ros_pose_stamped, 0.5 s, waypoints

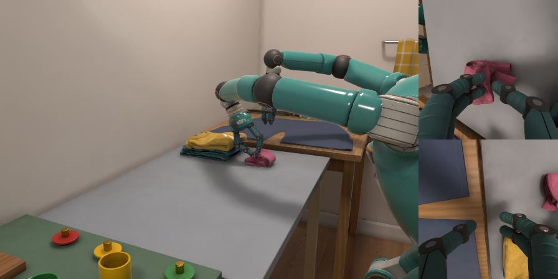R 575 -184 128, 1 0 -100, -10 100 0, 34, tips 0 -27 145, 12 25 147, -12 25 147. L 553 6 49, -46 -8 -89, 87 17 -46, 9, tips 0 14 144, 12 -12 146, -12 -12 146. Base. Camera 16 1133 425, 52 -81 -26, -84 -54 -1
right_pose: {position: {x: 0.5751, y: -0.1835, z: 0.1281}, orientation: {x: -0.049, y: 0.999, z: -0.001, w: 0.006}}
right_gripper: {position: 0.0345}
right_thumb: {thumb_x: 0.0000, thumb_y: -0.0266, thumb_z: 0.1453}
right_index: {index_x: 0.0115, index_y: 0.0251, index_z: 0.1466}
right_middle: {middle_x: -0.0115, middle_y: 0.0249, middle_z: 0.1466}
left_pose: {position: {x: 0.5527, y: 0.0056, z: 0.0486}, orientation: {x: -0.619, y: -0.748, z: 0.183, w: 0.154}}
left_gripper: {position: 0.0087}
left_thumb: {thumb_x: 0.0000, thumb_y: 0.0138, thumb_z: 0.1438}
left_index: {index_x: 0.0115, index_y: -0.0120, index_z: 0.1458}
left_middle: {middle_x: -0.0115, middle_y: -0.0120, middle_z: 0.1458}
base: {forward: 0.0000, left: 0.0000, turn_left: 0.000}

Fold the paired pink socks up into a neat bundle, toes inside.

right_pose: {position: {x: 0.5750, y: -0.1834, z: 0.1279}, orientation: {x: -0.051, y: 0.999, z: 0.001, w: 0.003}}
right_gripper: {position: 0.0350}
right_thumb: {thumb_x: 0.0000, thumb_y: -0.0263, thumb_z: 0.1452}
right_index: {index_x: 0.0115, index_y: 0.0250, index_z: 0.1471}
right_middle: {middle_x: -0.0115, middle_y: 0.0252, middle_z: 0.1465}
left_pose: {position: {x: 0.5577, y: 0.0088, z: 0.0488}, orientation: {x: -0.626, y: -0.757, z: 0.142, w: 0.125}}
left_gripper: {position: 0.0283}
left_thumb: {thumb_x: 0.0000, thumb_y: 0.0233, thumb_z: 0.1453}
left_index: {index_x: 0.0115, index_y: -0.0226, index_z: 0.1468}
left_middle: {middle_x: -0.0115, middle_y: -0.0228, middle_z: 0.1468}
base: {forward: -0.0006, left: -0.0004, turn_left: 0.000}
